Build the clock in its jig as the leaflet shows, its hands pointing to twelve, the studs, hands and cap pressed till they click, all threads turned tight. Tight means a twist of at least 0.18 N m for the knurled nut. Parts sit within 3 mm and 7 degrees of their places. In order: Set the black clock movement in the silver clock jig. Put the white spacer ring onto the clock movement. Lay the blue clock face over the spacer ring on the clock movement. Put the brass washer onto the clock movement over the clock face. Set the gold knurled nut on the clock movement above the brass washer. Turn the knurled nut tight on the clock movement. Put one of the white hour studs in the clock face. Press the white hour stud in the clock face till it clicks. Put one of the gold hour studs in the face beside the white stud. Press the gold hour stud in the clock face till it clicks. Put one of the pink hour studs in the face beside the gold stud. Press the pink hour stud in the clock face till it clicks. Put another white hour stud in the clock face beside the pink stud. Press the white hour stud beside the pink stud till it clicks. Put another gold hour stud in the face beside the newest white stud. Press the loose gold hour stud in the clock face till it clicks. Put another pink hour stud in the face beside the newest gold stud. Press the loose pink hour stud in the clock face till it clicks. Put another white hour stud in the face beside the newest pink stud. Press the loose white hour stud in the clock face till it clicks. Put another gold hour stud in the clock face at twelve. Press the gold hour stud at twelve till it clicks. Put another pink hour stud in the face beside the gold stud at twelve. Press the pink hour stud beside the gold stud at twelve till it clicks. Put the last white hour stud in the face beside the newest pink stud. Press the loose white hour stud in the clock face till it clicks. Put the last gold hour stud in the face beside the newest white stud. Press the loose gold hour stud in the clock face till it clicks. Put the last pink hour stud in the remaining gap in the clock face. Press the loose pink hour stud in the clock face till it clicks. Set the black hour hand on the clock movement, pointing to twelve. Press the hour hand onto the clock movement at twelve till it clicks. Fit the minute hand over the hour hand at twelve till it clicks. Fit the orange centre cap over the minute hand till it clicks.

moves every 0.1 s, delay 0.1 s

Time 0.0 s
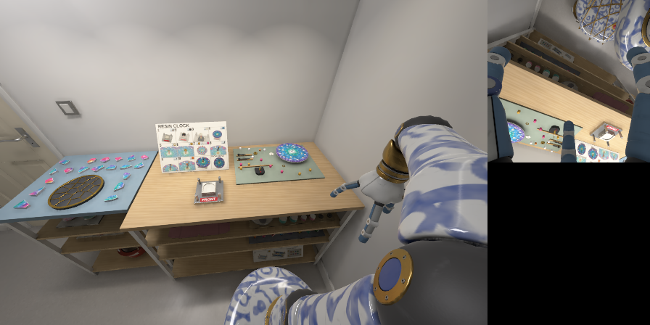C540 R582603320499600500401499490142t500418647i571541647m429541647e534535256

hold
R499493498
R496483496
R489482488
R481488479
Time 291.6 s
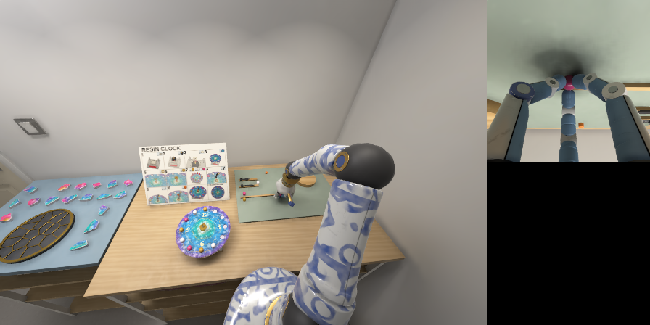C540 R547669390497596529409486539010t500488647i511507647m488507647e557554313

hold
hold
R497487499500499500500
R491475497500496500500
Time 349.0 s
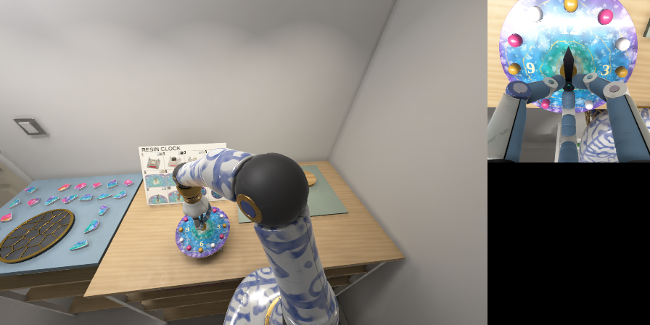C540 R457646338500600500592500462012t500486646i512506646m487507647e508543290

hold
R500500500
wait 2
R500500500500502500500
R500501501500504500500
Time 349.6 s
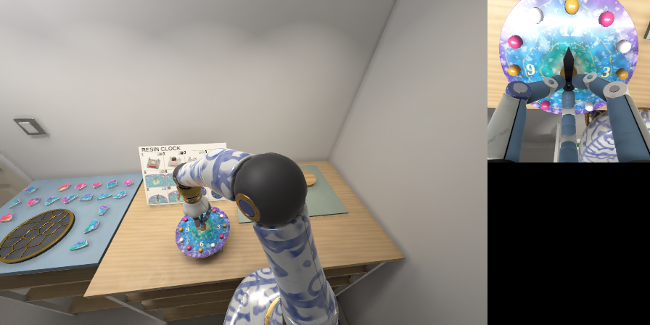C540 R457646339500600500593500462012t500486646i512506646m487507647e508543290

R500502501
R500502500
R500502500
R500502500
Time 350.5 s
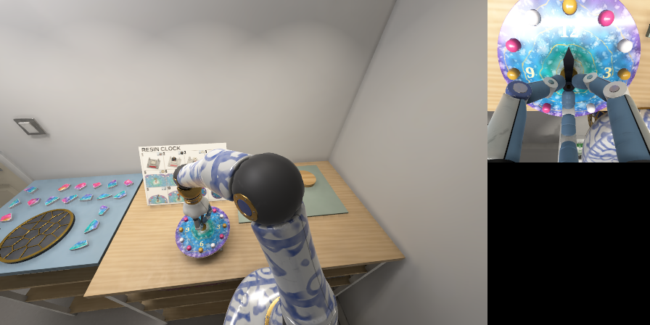C540 R457647339500600500591500459012t500486646i512506646m487507647e507543291

R500502500
R501505500
R501506500
R500506500500499500500
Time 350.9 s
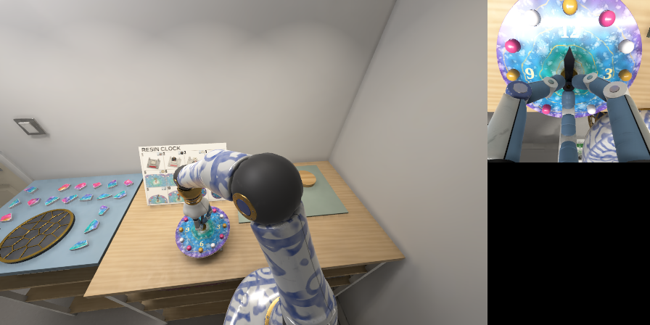C540 R457649339500600500591500459012t500486646i512507646m487507647e507544291

R500506500
R500506500
R500504500
R500503500
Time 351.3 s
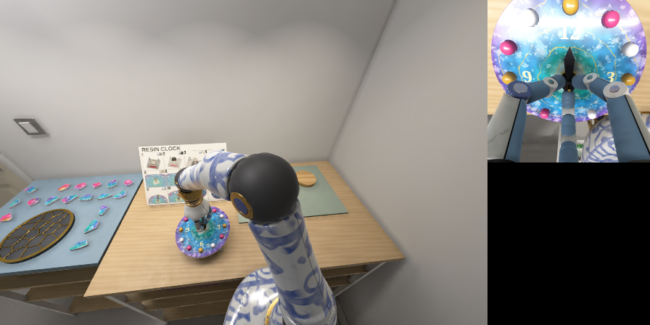C540 R457651339500600500592500460012t500486646i512507646m487507647e506544292

R500502500
R500502500
hold
hold
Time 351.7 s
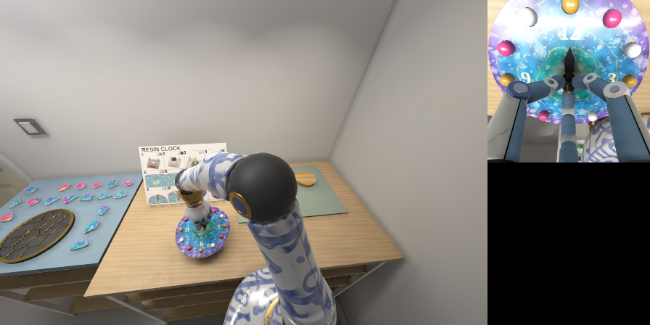C540 R457652339500600500592500460012t500486646i512507646m487507647e505544292

hold
R500500500500499500500t500507497i492495496m509495495
R500500500500497500500t500512493i486491491m516491490
R500501500t500516491i481488487m521488486
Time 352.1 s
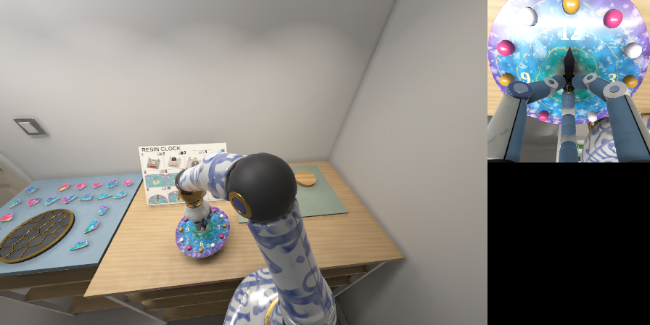C540 R457652339500600500592500461011t500487646i511506646m488507647e505544293

hold
R500502500m519489487
Rt500516491i480488486m520488486
R500502500
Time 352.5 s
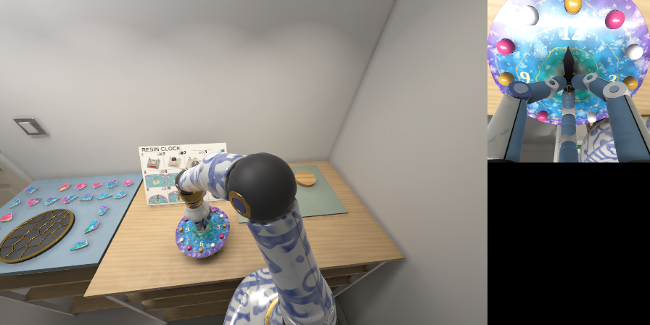C540 R457653339500600500593500462009t500488645i511506646m489506646e505545293

Rt500518490i477486484m523487485
Rt500520488i475485481m525487482
Ri473484480m527487481
R501501501500501500500t501520488
R501501501500503500500
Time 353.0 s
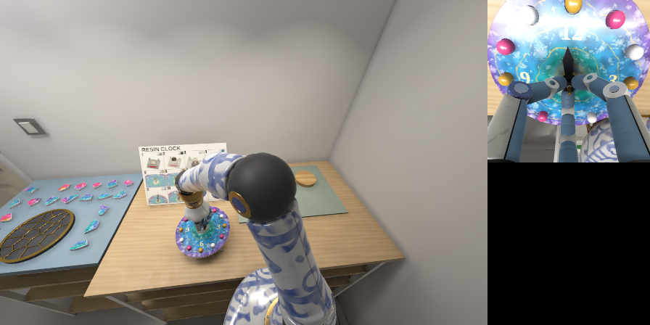C540 R457653339500600500593500462009t500488645i511506646m489505646e505545293

R500502500500506500500
R500503500
R500505500
R501506500
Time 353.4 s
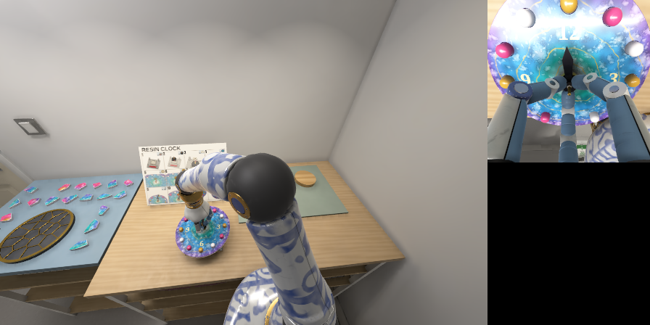C540 R457653339500600500590500457008t500488645i511506646m489505645e505545293

R501508500
R500510500
R500511500i473485480m527486480
R500512500
hold
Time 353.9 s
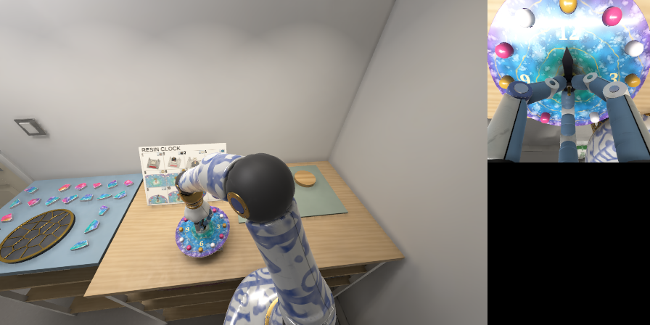C540 R457653339500600501590500457008t500488645i511506645m489505645e504545293

hold
R501508500
R501504500
R500501500
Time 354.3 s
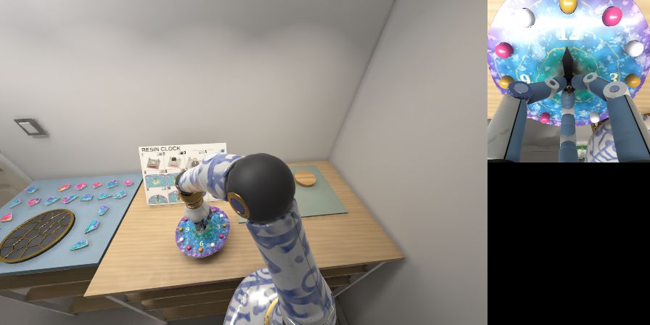C540 R457653339500600501590500457008t500488645i511506645m489505645e505545293

R500498500t500515491i479488486m521489486
Rt500505497i492495496m507496496
R500499500t500499500i500499500m499500500
Rt500499500i501500500m499501500
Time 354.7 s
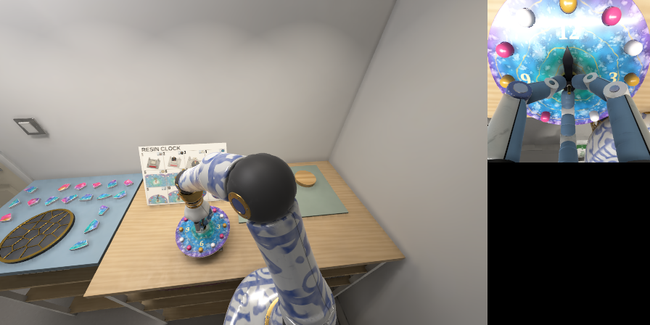C540 R457653339500600500590500457010t500487645i512506646m488505646e505544292

Rt500499500i501501500m499501500
Rt500498499i501501499m499501499
Rt500497499i503502499m497501499
hold
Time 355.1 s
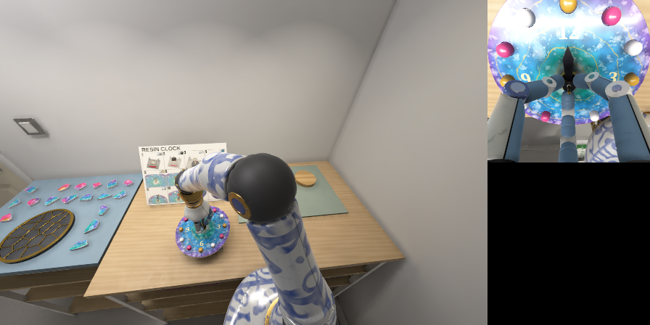C540 R457653339500600500590500457015t500485645i514507646m486507645e505544292

Rt500498500m498501500
Rt500498501i502501501m498502501
R501499500t500497501i502501501m498502501
R501495500t500497501i502501501m498502501
R500491500t500498501
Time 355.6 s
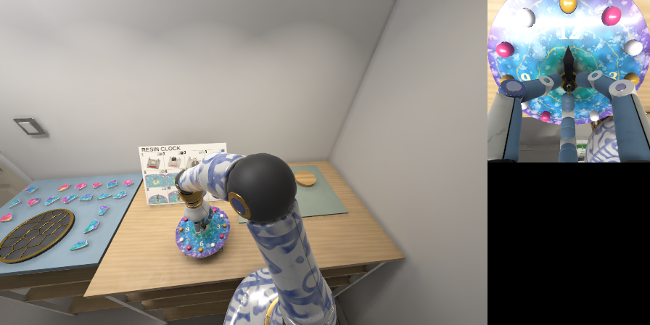C540 R457652339500600500590500457022t500481645i517509646m483509646e505544292

R500489500m499501501
R500490500
R500494500i500501500
R500498500
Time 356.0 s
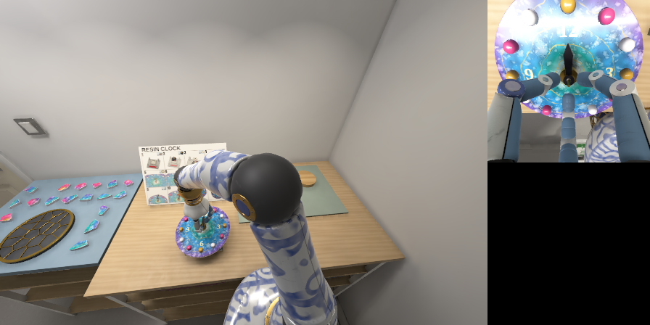C540 R457648339500600500590500457025t500479646i518510646m482510647e507543291

hold
hold
R500504500
R500507500
